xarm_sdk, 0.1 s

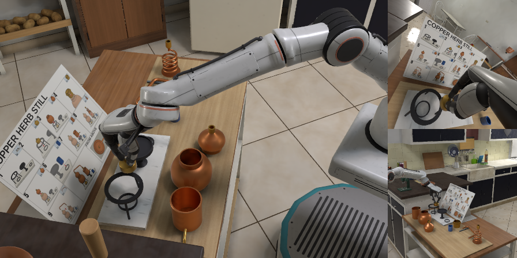R 645 533 929, 1 -1 -100, 100 -3 1, 1, tips 21 51 177, 23 83 179, 9 64 89, -15 61 80, -31 60 72. Camera 59 1012 1788, 41 -56 -72, -82 -56 -3
arm.set_servo_cartesian([645.0, 532.8, 928.7, 179.6, 0.5, 88.5])
arm.set_gripper_position(5)
arm.move_thumb(20.7, 51.3, 176.6)
arm.move_index(22.6, 82.6, 178.5)
arm.move_middle(9.1, 64.0, 89.2)
arm.move_ring(-14.7, 61.2, 79.6)
arm.move_little(-31.3, 59.7, 72.4)

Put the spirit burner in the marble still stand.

arm.set_servo_cartesian([631.7, 570.0, 919.2, 179.6, 0.3, 89.4])
arm.set_gripper_position(0)
arm.move_thumb(22.4, 64.8, 172.7)
arm.move_index(24.6, 69.5, 174.4)
arm.move_middle(9.1, 63.9, 89.0)
arm.move_ring(-14.7, 61.0, 79.6)
arm.move_little(-30.6, 59.6, 72.3)
